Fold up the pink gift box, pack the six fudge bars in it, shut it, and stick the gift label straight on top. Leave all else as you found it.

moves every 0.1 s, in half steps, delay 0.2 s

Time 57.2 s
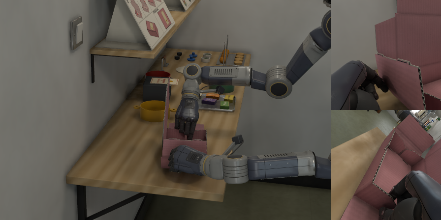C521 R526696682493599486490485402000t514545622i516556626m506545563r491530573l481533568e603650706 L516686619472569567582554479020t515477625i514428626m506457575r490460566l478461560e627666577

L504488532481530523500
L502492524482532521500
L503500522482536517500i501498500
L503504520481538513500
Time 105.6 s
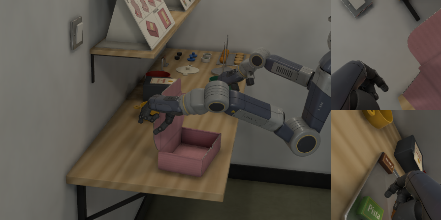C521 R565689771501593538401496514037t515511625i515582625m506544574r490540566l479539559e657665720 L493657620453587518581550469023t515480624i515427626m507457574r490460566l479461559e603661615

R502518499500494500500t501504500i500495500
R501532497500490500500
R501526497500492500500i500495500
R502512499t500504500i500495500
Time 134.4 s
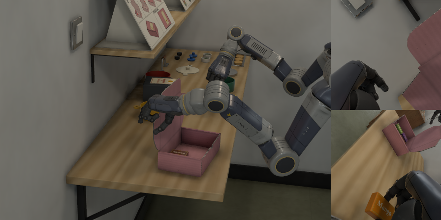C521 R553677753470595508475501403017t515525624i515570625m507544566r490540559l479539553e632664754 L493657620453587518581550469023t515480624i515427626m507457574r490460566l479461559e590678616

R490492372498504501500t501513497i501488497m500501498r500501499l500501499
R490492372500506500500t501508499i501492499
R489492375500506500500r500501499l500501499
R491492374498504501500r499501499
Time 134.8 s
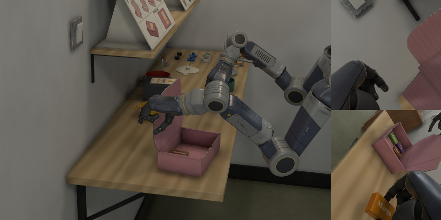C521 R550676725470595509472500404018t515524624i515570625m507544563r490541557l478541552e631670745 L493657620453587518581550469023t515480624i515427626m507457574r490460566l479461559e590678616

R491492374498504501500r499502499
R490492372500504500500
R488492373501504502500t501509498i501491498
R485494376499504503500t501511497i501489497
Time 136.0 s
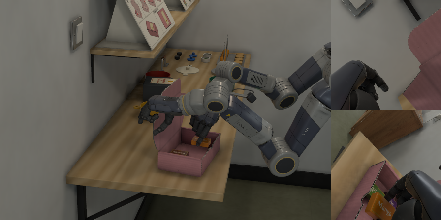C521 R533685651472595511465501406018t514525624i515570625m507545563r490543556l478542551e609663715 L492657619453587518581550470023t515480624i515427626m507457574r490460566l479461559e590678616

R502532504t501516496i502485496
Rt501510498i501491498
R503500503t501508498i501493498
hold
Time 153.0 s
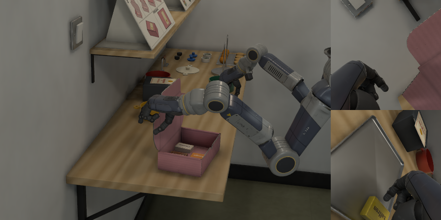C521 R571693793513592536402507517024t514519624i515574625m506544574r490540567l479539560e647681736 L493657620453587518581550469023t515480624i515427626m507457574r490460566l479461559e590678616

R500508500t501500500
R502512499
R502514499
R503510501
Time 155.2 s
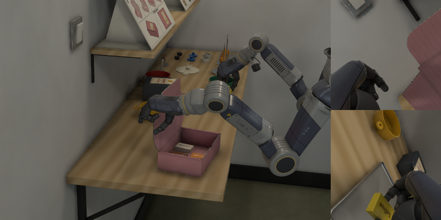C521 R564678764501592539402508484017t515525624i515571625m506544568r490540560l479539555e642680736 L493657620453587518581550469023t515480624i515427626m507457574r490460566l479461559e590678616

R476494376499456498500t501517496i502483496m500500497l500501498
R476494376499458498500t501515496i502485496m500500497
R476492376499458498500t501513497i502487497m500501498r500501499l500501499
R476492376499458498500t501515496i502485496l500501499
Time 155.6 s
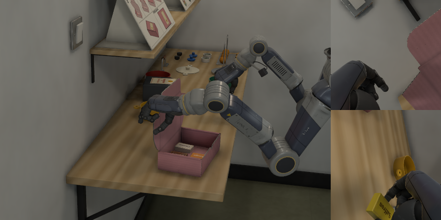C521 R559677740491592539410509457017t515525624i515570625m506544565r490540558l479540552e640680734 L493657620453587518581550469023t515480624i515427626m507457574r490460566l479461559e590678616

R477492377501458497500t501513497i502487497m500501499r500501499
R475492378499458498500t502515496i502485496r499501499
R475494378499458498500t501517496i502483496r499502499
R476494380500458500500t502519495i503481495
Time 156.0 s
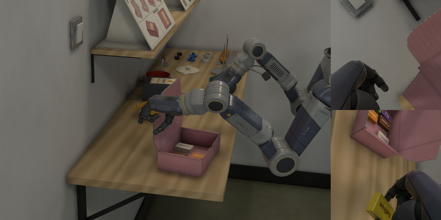C521 R553675712481592535429512431018t515525624i515570625m506545563r490541557l478541551e631677731 L493657620453587518581550469023t515480624i515427626m507457574r490460566l479461559e590678616

R475494378500460500500
R471498380499462498500i502481495
R460514389498474501500
R453536403498486501500
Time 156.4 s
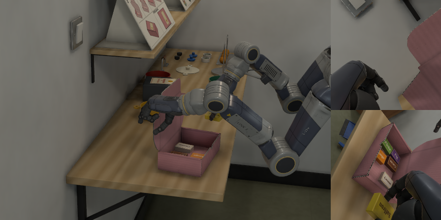C521 R546674685473592528454513412018t516525624i516570625m506545562r490543556l478541551e620671726 L492657620453587518581550469023t515480624i515427626m507457574r490460566l479461559e590678616

R467566436
R484586472
R496582495
R502562504
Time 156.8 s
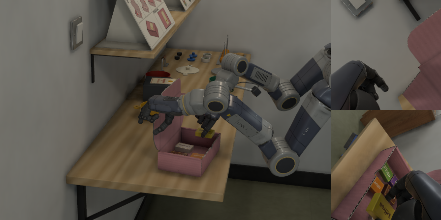C521 R537682664470592525466514407018t516525624i514570625m506545562r490543556l478541551e613666718 L492657619453587518581550470023t515480624i515427626m507457574r490460566l479461559e590678616

R503534503
Rt500513497i502487497
Rt500511497i502490498
Rt500514496i502488497
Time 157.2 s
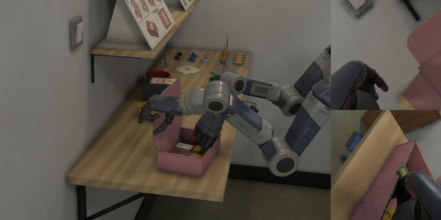C521 R537695663469592524466513407018t516524624i514570625m506545562r490543556l478541551e617671718 L493657620453587518581550469023t515480624i515427626m507457574r490460566l479461559e590678616

R502504504t501512497i502491498
Rt500504500i500497500
Rt500499500i500501500
Rt500498500i500503500
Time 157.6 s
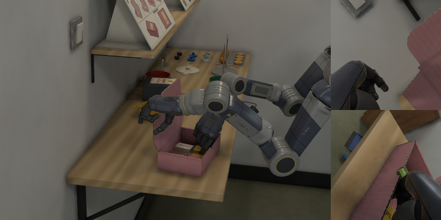C521 R537696663469592524466512407018t515523624i515569625m506545562r490543556l478541551e617671718 L493657619453587518581550469023t515480624i515427626m507457574r490460566l479461559e590678616

hold
hold
R503500503i500504501
R503488503
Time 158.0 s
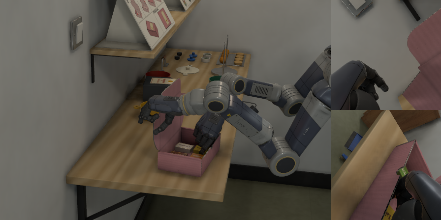C521 R537696663469592524466512407022t515520624i515570624m506545562r490543556l478541551e617671718 L493657619453587518581550470023t515480624i515427626m507457574r490460566l479461559e590678616

R501472502i500504501
R501444502t501500500i500501500m500500501
R504424505t500499500m500499505r500499502l501498503e473474509
R520418526493500503500m500498507r500498506l501498505
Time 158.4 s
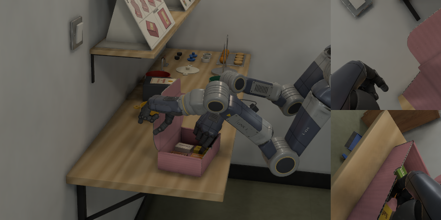C521 R537693663469592524466513407023t515521624i514573625m506545562r490543556l478541551e616670718 L492657619453587518581550470023t515480624i515427626m507457574r490460566l479461559e590678616

R531422548484502504500t499500500m500498508r500499504l500499504
R530438550478514505500m500500506r501497504l500500502
R520452537475526502500m500501504r500498504l500500502
R503462512476536499500m500500502
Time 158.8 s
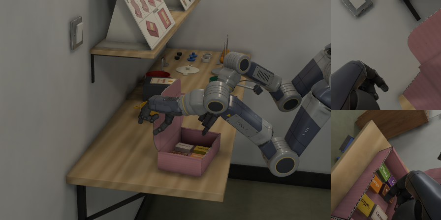C521 R540676668467593519465507407023t515520624i515573625m506543569r490541560l478540555e615668722 L492657619453587518581550470023t515480624i515427626m507457574r490460566l479461559e590678616

R488464492478540498500m500500502r500500502
R482466482480542498500r500501502l501500502
R482464482479542496500
R483464481479540496500
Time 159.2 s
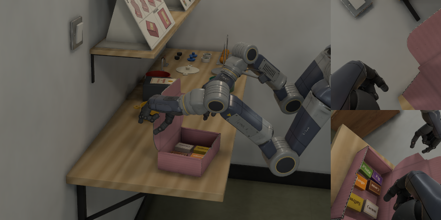C521 R540666671471595509440489421023t515520624i515574625m506543574r490539564l478539557e616669720 L492657619453587518581550470023t515480624i515427626m507457574r490460566l479461559e590678616

R483466481480540498500l500500501
R482466482480542498500
R482464484480542498500
R482462484480542500500
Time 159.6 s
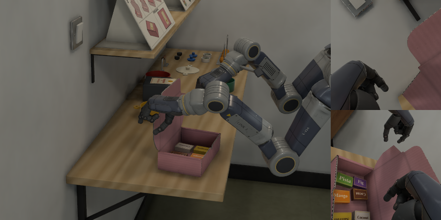C521 R536660667475597502421481442023t515520624i515574625m506543574r490540566l479539559e614667716 L492657619453587518581550470023t515480624i515427626m507457574r490460566l479461559e590678616

R482460484481542501500
R480456484483542507500
R478454488486542512500
R476452490486542514500
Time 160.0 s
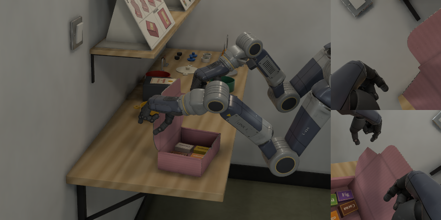C521 R532652662476597496407476474023t515520624i515574625m506543574r490540566l478539559e609663710 L492657619453587518581550470023t515480624i515427626m507457574r490460566l479461559e590678616

R476450490487542516500
R472450490487544516500
R466454492489540515500
R452478505492530512500
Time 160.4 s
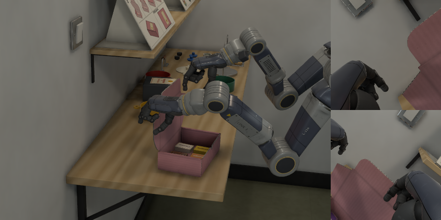C521 R526642660465593495407465507023t515520624i515574625m506543574r490540566l478539559e606658702 L492657619453587518581550470023t515480624i515427626m507457574r490460566l479461559e590678616

R440506516497518508500
R451528518498508505500
R471536514499502503500
R490524506
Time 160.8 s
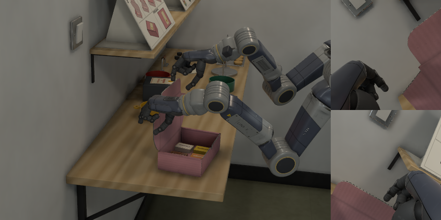C521 R515637660456590499414459530023t515520624i515574625m506543574r490540566l478539559e602652697 L493657619453587518581550470023t515480624i515427626m507457574r490460566l479461559e590678616

R501508502
hold
hold
hold
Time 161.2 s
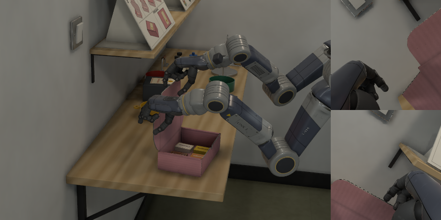C521 R510642662455590499415458531023t515520624i515574625m506543574r490540566l478539559e603654698 L492657620453587518581550469023t515480624i515427626m507457574r490460566l479461559e590678616

hold
R503498503
hold
R503498503
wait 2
Rt500505500i500495500
hold
Ri500495500
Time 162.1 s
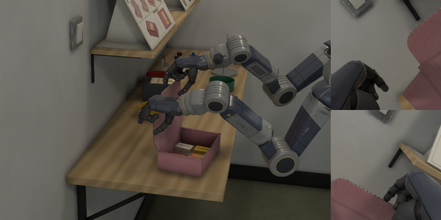C521 R510642662455589499415458531021t515521624i515573625m506543574r490540566l478539559e603654699 L492657619453587518581550470023t515480624i515427626m507457574r490460566l479461559e590678616

Rt500504500i500495500
Rt500504500i500495500
Rt500504500i500495500
Rt500504500i501495500
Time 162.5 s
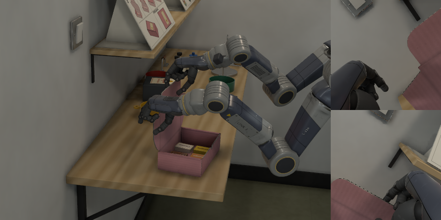C521 R510642662455589499415458531014t515526624i515567625m506543574r490540566l478539559e603654699 L492657619453587518581550470023t515480624i515427626m507457574r490460566l479461559e590678616

Rt500504500i501495500
Rt500504500i501495500
Rt500504500i500495500
Rt500504500i500495500
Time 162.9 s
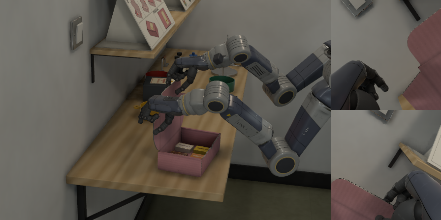C521 R510642662455589499415458531006t515531624i516561625m506543574r490540566l478539559e603654698 L492657619453587518581550470023t515480624i515427626m507457574r490460566l479461559e590678616

Rt500504500i500495500
Rt500504500i501495500
Rt500504500i501494500
Rt499504500i500497500
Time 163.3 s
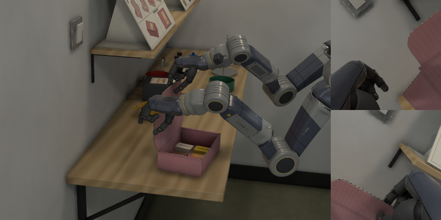C521 R510642662455589499415458531000t515536624i516556626m506543574r490540566l478539559e603654698 L492657619453587518581550470023t515480624i515427626m507457574r490460566l479461559e590678616

Rt500504498i501495498
Rt501511496i502488495m500500497r500500498l500500498
Rt502517493i503483492r500500497l501500497
R504500500503500507500t502517493m500500497
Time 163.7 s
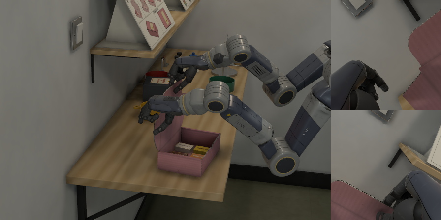C521 R511642662456590499415458531000t515537624i517552625m506543574r490540565l478539559e603654698 L492657619453587518581550470023t515480624i515427626m507457574r490460566l479461559e590678616

R508502499507500523500m500500497r500500497l501501498
R513506499513500536500i503485494m500500497r500500497l501500498
R518512497516500543500m500500497l500500498e536550530
R517522495516500543500t501515495m500500497r500500497l500500498
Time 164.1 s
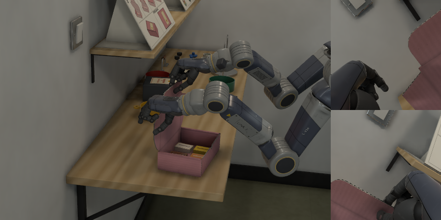C521 R511642662446584502420448529000t516539624i517552625m506543570r490540562l479540556e605657700 L492657619454587518581550470023t515480624i515427626m507457574r490460566l479461559e590678616

R514532496514500540500
R507542497513500531500i499483493m500500497r500501497l500501498
R502552499510500520500
R497556503506500510500t500509497m500500497l500501498
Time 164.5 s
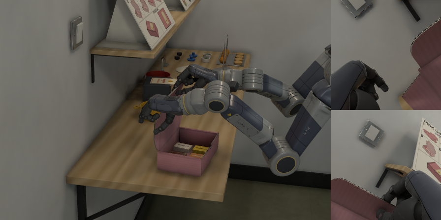C521 R514644661423563510440423522000t517541623i520554626m506543567r490540559l479540554e613667705 L493657620453587518581550469023t515480624i515427626m507457574r490460566l479461559e590678616

R494558507t501505498i504479491m500501498r500501499
R492560508t501507497l500501499
R489562509m500501499
R489552509t501509496r499501499
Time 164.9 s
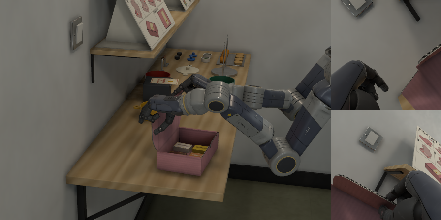C521 R514651661417555512448417519000t516546621i515560627m506544563r490541557l478541551e617671707 L493657619453587518581550470023t515480624i515427626m507457574r490460566l479461559e590678616

R494544507
Rr500501499
Rr500501499
hold
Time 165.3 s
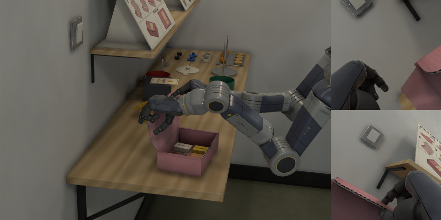C521 R512654661416553512449416519000t516545622i515566628m506545562r490542556l478542551e618672708 L493657619453587518581550470023t515480624i515427626m507457574r490460566l479461559e590678616

hold
R504510505t500504498i502484496
R512486502t500499500i500499500
R522460500496502486500t500498500i500502500 L500498500500498500500
R535438501495502483500t500497501i500504500
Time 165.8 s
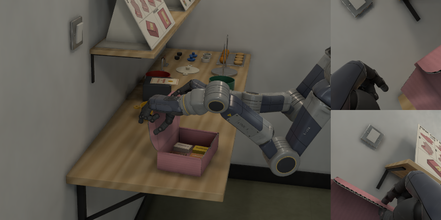C521 R513654661417554512448416519000t516545622i515566628m506545562r490543556l478542551e618672708 L493657619453587518581550470023t515480624i515427626m507457574r490460566l479461559e590678616

R562432513494504474500t500494501i499506499m500500501r500499501l500500501
R584446534495508467500t499483502i499508498m500499505r500498504l501498503e491492495
R575480571498508468500t499480502i500507498m500497506r500497505l501497504e504506516
R554512603501508471500t499484502i500504499m500499509r500499506l500499504e522518532 L503500501
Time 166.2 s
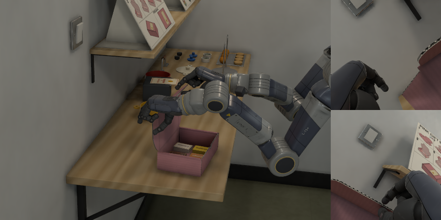C521 R521643662425565511438424522000t516542622i515569628m506545562r490543556l478542551e616670705 L492657619453587517581550470023t515480624i515427626m507457574r490460566l479461559e590678616

R534530618502510473500t500491501i501500500l500499502e530522540
R518536616501510476500i500499500m500501505r500500502l500500502 L502500499
R483544598500506480500t500498500r500500502
R450550577500504485500i500499500r500500502l500500503
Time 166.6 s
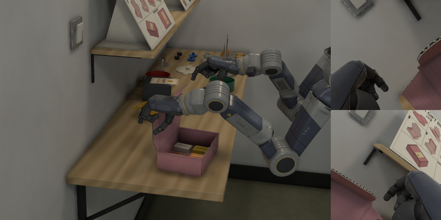C521 R534644681441579515425439527021t515523624i515575626m506543572r490540562l478540556e620673711 L492657619453587517581550470023t515480624i515427626m507457574r490460566l479461559e590678616

R444546558502504488500r500500502l501500502
R455534543501502493500r500500502 L500498500
R475518523l501500501
hold
